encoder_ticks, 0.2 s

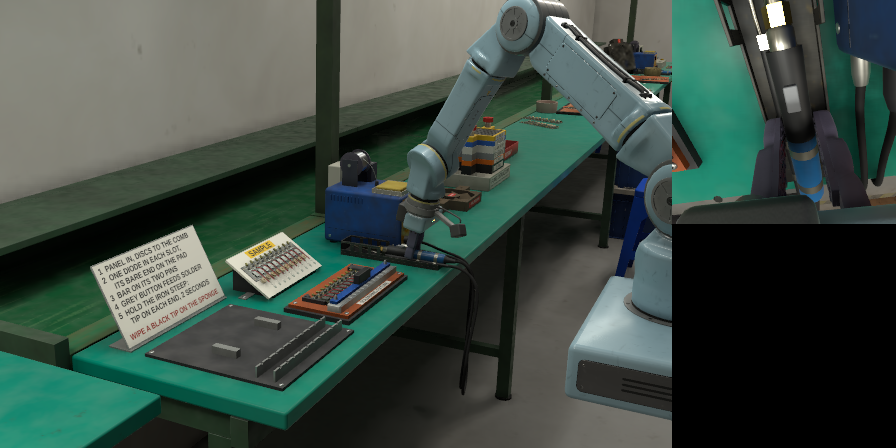R joints 30 52 8 99 -12 21 -24, 585 -224 21, 20 -1 -98, -1 -100 1, 20. Torso joints 496. Base. Camera -7 1282 546, 43 -86 -28, -89 -45 1
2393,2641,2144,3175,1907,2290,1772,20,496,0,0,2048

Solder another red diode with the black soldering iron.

2394,2625,2146,3179,1905,2304,1769,0,496,0,0,2048
